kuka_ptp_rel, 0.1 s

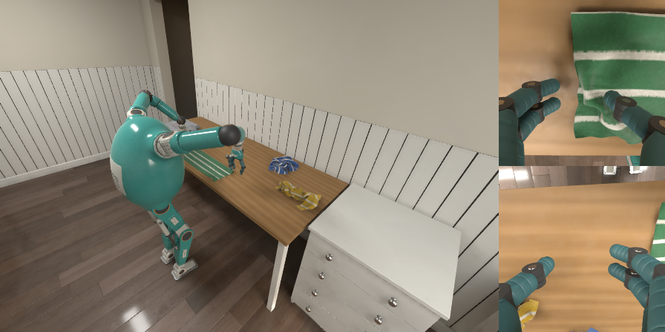R joints 113 92 -116 124 100 -66 -43, 354 -334 965, 0 0 -100, 0 100 0, 60, tips 0 -39 146, 12 38 147, -12 37 147. L joints 95 81 -120 106 -83 47 -53, 396 381 838, 2 -4 -100, 1 -100 4, 48, tips 0 33 146, 12 -32 147, -12 -31 147. Torso joints 488. Base. Camera -386 -1138 1666, 62 59 -52, 71 -71 5

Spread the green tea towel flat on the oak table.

R: GRIP(60.3)
L: PTP_REL {A1 0.28, A2 0.27, A3 0.08, A4 0.42, A5 -0.09, A6 0.30, A7 0.22}
L: GRIP(58.1)
L: SET_thumb({thumb_x 0.0, thumb_y 3.0, thumb_z 0.0})
L: SET_index({index_x 0.0, index_y -2.9, index_z 0.0})
L: SET_middle({middle_x 0.0, middle_y -3.2, middle_z 0.0})
